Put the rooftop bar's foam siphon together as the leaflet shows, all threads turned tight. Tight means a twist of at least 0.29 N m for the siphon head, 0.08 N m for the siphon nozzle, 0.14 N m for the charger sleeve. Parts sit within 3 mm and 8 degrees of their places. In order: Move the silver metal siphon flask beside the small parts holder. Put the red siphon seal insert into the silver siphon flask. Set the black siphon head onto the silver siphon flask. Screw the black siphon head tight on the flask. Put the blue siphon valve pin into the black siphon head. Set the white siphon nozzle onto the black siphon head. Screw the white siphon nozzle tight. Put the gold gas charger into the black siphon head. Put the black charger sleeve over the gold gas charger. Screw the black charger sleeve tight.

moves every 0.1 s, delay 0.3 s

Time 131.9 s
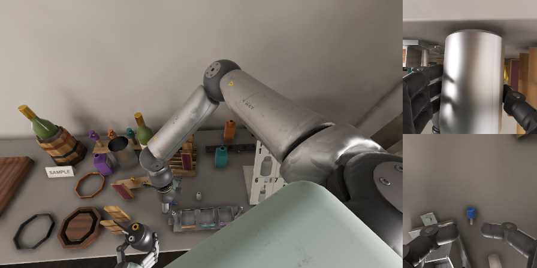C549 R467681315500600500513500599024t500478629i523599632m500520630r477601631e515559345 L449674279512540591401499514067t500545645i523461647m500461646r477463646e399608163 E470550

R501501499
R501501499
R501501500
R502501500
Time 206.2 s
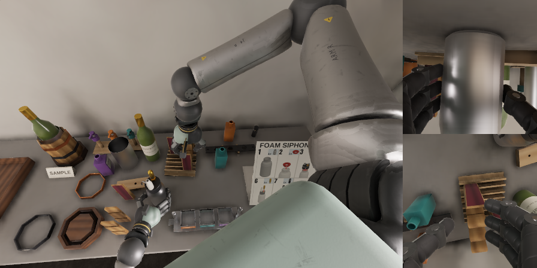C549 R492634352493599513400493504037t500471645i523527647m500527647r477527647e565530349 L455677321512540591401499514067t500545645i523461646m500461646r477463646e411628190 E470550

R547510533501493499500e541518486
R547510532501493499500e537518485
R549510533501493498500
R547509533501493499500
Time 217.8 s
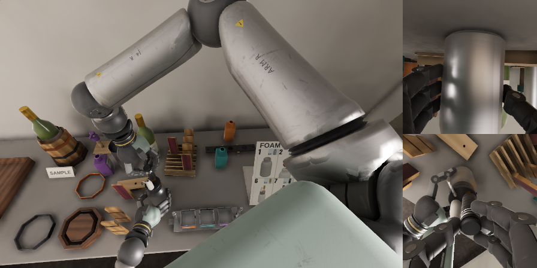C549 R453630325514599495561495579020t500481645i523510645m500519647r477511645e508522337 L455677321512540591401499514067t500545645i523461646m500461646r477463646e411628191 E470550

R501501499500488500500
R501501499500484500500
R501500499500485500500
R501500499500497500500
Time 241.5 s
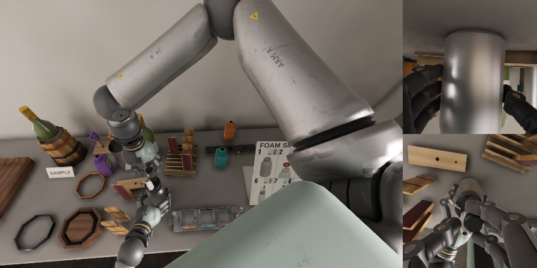C549 R452633325500600500599500517027t500480645i523504647m500525647r477507647e515522341 L455677321512540591401499514067t500545645i523461646m500461646r477463646e411628190 E470550

R501499502501557500500t500520490i500491495r500493496e503513505
R502499501501557500500t500516492i500494498m500482495r500495498
R503499500501557501500t500513494m500479495
R504500500501557501500m500478494e506510505
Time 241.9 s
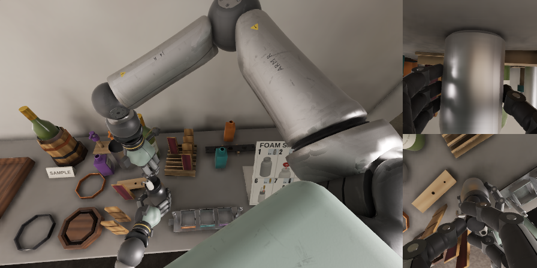C549 R452633326500600500576500435020t500489642i523495642m500527647r477499642e516528343 L455677321513540591401499514067t500545645i523461646m500461646r477463646e411628190 E470550

R504500499500555500500t500513494r500499500e502500501
R503500498500550500500i500499500r500499500e500500500
R502500498501544500500t500514493
R502500498500538500500r500499500e500496499
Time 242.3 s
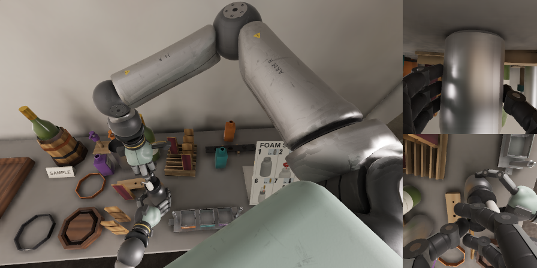C549 R453633327500600500500500400019t500490642i523491641m500528647r477496641e519532345 L455677321513539591401499514067t500545645i523461646m500461646r477463646e411628190 E470550

R501500498500533501500m500478494r500499500
R501500498501530501500
R501500498500528500500
R500500498500525500500e500503501
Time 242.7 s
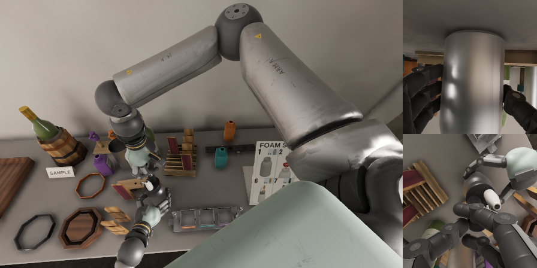C549 R454633326500600500440500420019t500490642i523490641m500527647r477495641e519531345 L455677321513539591401500514067t500545645i523461646m500461646r477463646e411628190 E470550

R500500498500521500500e497496498
R500500498500516500500
R499500498500511500500e497495498
hold
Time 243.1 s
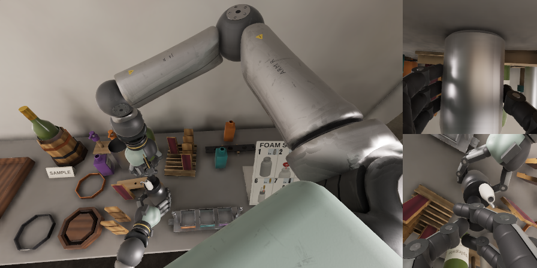C549 R454633326500600500414500450019t500490642i523490641m500527647r477495641e519532346 L455677321513539591401500514067t500545645i523461646m500461646r477463646e410628190 E470550

R500500499501501500500
hold
hold
R499500499500509500500
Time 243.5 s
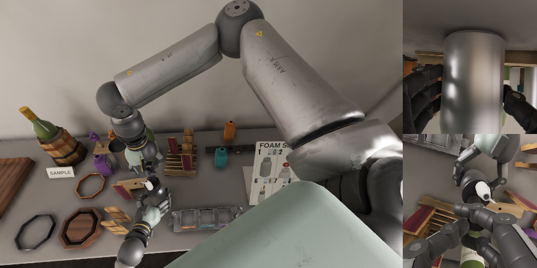C549 R454633326500600500407500462019t500490642i523490641m500527647r477495641e519531345 L455677321513539591401500514067t500545645i523461646m500461646r477463646e411628191 E470550

R499500499500519500500
R499500498500523501500t500514494i500499500m500478493
R499500498500523501500
R499500498500522500500e498500499
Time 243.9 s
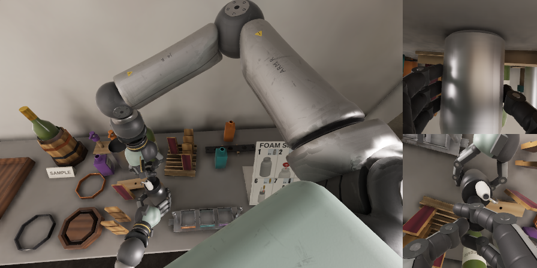C549 R454633325500600500404500472019t500490642i523490641m500527647r477495641e519532345 L455677321513539591401500514067t500545645i523461646m500461646r477463646e411628191 E470550

R499500499500521500500e496490496
R499500499500513500500t500516493m500478493r500499500
hold
hold
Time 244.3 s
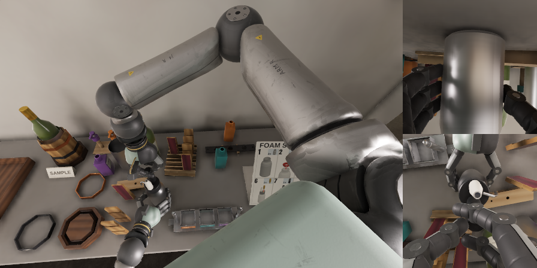C549 R454633325500600500400500505019t500489643i523489641m500527647r477495641e519531345 L455677321513539591401500514067t500545645i523461646m500461646r477463646e410628191 E470550

Rt500516492
R499500500501502501500
R498500499501510501500
R498501499500519501500
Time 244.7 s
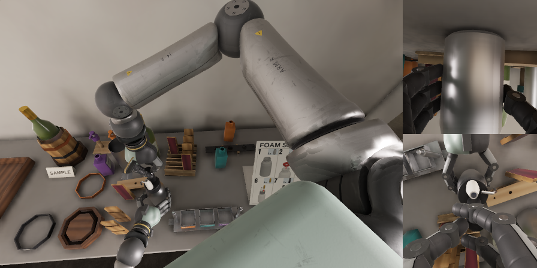C549 R454633325500600499401500513019t500489643i523489641m500527647r477494641e519531345 L455677321513539591401500514067t500545645i523461646m500461646r477463646e410628191 E470550

R499501499500524501500
R499500499501523500500
R498500499501514500500
hold
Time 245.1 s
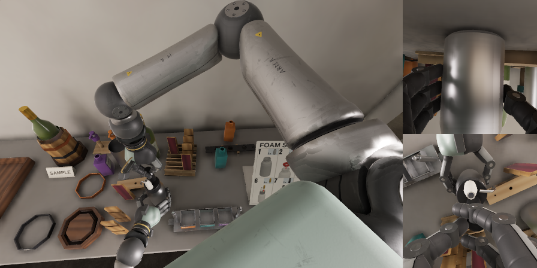C549 R454633325500600500405500533019t500489643i523489641m500527647r477494641e519533346 L455677321513539591401501514067t500545645i523461646m500461646r477463646e410628191 E470550

R499501500500501501500
R499501500
R499501499500501500500
R498500499500507500500e497500499
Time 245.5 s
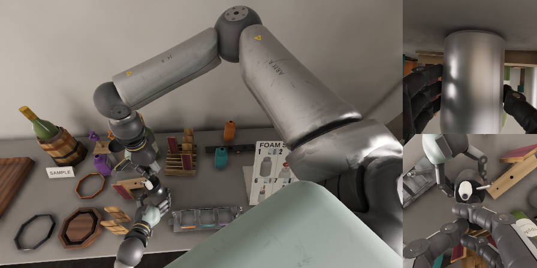C549 R454633325500600500412500548019t500489643i523489641m500527647r477494641e519534346 L455677321513539591401501514067t500545645i523461646m500461646r477463646e410628191 E470550

R498500499500513501500
R498501499500515501500
R499501499500514500500
R499501499500509500500t500515493i500499500m500477492r500499500
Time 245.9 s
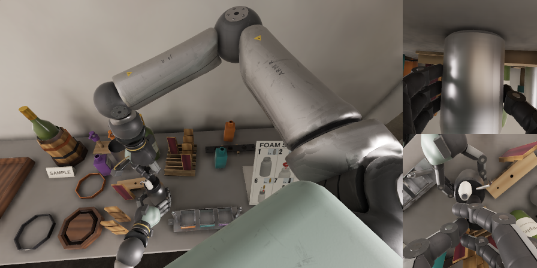C549 R454633325500600500416500555019t500489643i523489641m500527647r477494641e519534346 L455677321513539591401501514067t500545645i523461646m500461646r477463646e410628191 E470550

hold
hold
hold
R501500500 L500499499500500500500
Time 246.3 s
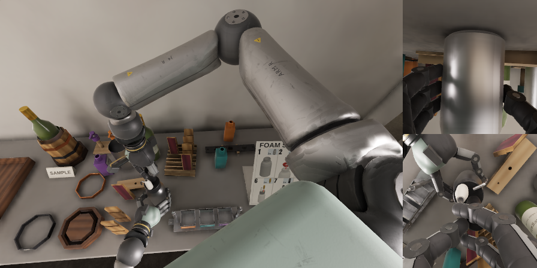C549 R454633324500600500426500568019t500490643i523489641m500527647r477493641e519535346 L455677321513540591401501514067t500545645i523461646m500461646r477463646e410628191 E470550

hold
R500500500 L500499500
hold
Rt500509496m500485496 L501500500t500481498i500511498m500510499r500509498
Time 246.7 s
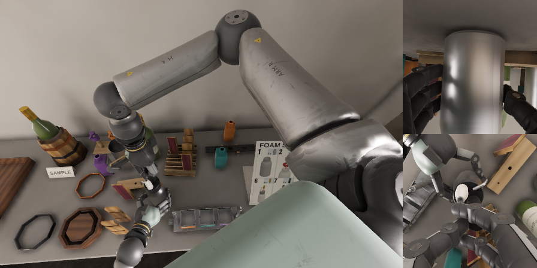C549 R454633324500600500426500568019t500490643i523488641m500527647r477493641e519535346 L455677321514540591401502515067t500545645i523461646m500461646r477463646e410627191 E470550

Rt500502500m500497500 Lt500497500i500502500m500502500r500502500
Rt500499500i500501500m500501500r500501500 Lt500501500i500499500m500499500r500499500
hold
Rt500499499i500502500m500500499r500502500 Lt500499500i500499500m500499500r500499500
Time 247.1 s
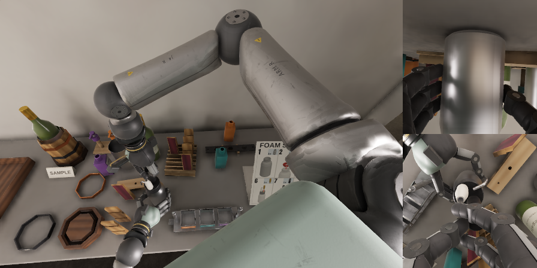C549 R454633324500600500426500568019t500490643i523488641m500527647r477493641e519535346 L455677321514540591401501515067t500545645i523461646m500461646r477463646e410627191 E470550

Ri500502500m500501499r500502500 Lt500501500i500499500m500499500r500499500
Rt500496500i500505501m500504500r500505501 L500499500t500503500i500496500m500496500r500496500
Rt500490501i500516504m500507500r500515503 Lt500508500i500490500m500490500r500488500
Rt500483501i500525505m500509500r500521504 Lt500510500i500487500m500488500r500486500
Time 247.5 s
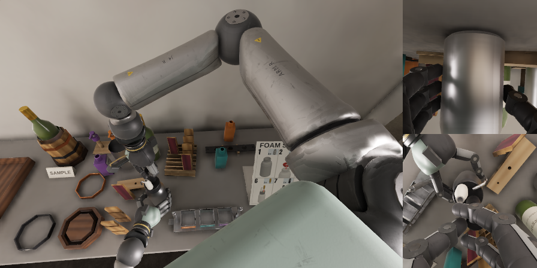C549 R454633324500600500426500568024t500487643i523490641m500529647r477494641e519535346 L455677321514540591401501514072t500548645i523459646m500458646r477461647e410628190 E470550

Rt500480501i500528504m500508499r500525504 Lt500507500i500491500m500491500
Rt500483500i500519502m500504499r500520503 Lt500502500m500496500r500495500
Rt500495501i500515502m500501500
Rt500503501m500499500
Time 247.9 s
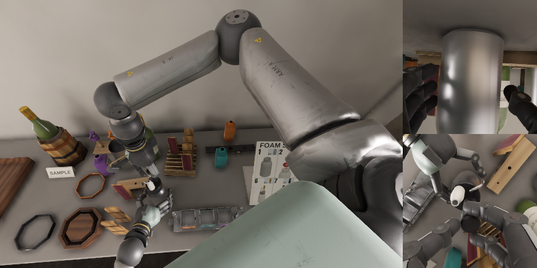C549 R454633324500600500426500568045t500474644i523511645m500537647r477513645e519535346 L455677321513540591401501514090t500556645i523448647m500448647r477449647e410628190 E470550

Rm500498500
Rt500505500m500497500
Ri500501500m500496500r500501500
hold
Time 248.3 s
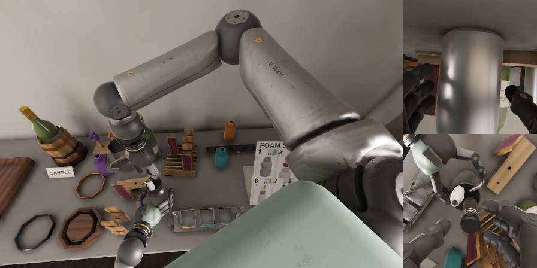C549 R454633324500600500426500568050t500469645i523525647m500538646r477525646e519535346 L455677321513540591401501514090t500555645i523447646m500447647r477447647e410628190 E470550

Rm500497500
R501496499t500496500i500505499m500502500r500505500 L501499497500500501500
R500488499t500493500i500509499m500506500r500508500e498485496 L500497490500500502500
R498478498t500489500i500511500m500510500r500511500e499475494 L500494483
R497470496i500509500m500508500r500509500e500476494 L500490476
